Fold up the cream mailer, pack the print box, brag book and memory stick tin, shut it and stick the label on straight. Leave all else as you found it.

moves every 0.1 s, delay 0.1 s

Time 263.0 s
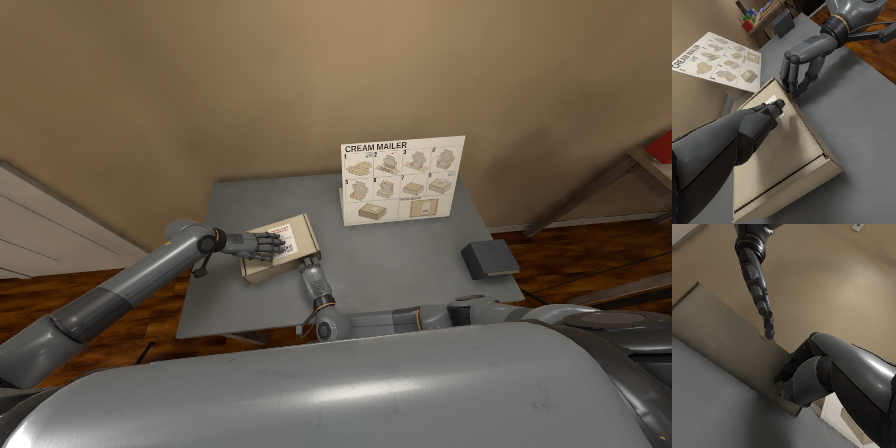C558 R473676317473565571477424561000t517540623i524552625m506550624r487552621e567617267 L433667319492600501408493462028t558397574i533357597m506347601r478356597e381588233 E494558

R503497496t500502499i500499499m500501500r500501500 L501496479
R508493491t500501500i500501500m500502500 L493483487
R513489488t500496500i501507500m500508500r499506500e518496500 L487474493m500510509
R516486488t500499500i500503500m500504500r500503500 L485469494m500502501
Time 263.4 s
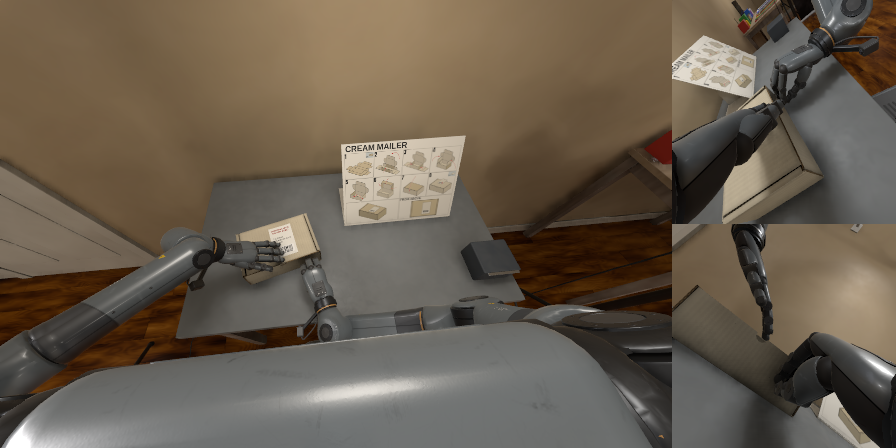C558 R475674315473565571477424561000t517540623i524553625m506551624r487553621e572616266 L432662311490599499407490463023t558397574i533357597m506358612r478356597e377581229 E494558

R520479490t500494500i501507500m500508500r499507500 L480472491m500491491
R525473492t500498500i500502500m500502500r500502500 L474476488m500491492
R529469493t500493500i501506500m500507500r499507500 L471478486m500490491
R529469493t500498500i500501500m500501500r500502500 L471479486m500495495e491456489
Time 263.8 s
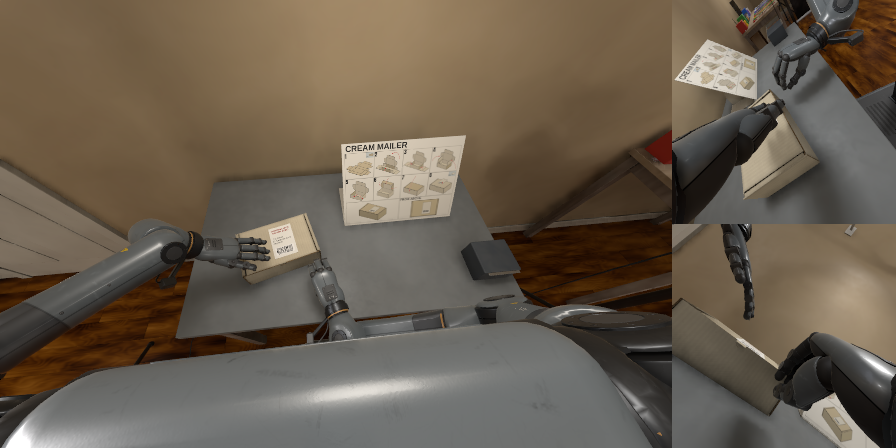C558 R485664311472565571477424561006t517536623i525558625m506558624r486558621e586611266 L422651307488599498407489464026t558397574i533357597m506351605r478356597e372567224 E494558

R529469494t500493500i501506500m500506500r499506500 L471479487e494456491
R528470494t500492500i501507500m500507500r499507500 L472479488
R518480496 L481486491
R507492499
